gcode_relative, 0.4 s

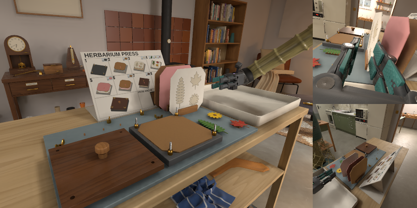R 849 -422 954, 26 97 -4, 96 -26 -12, 30. Base. Camera 555 380 1140, 60 -73 -34, -77 -64 1

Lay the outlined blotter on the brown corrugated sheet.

G91 G1 X20.9 Y-10.4 Z-4.7 A0.0 B-6.1 C0.3 S30.0
M100 (base) -0.1 0.0 -0.1
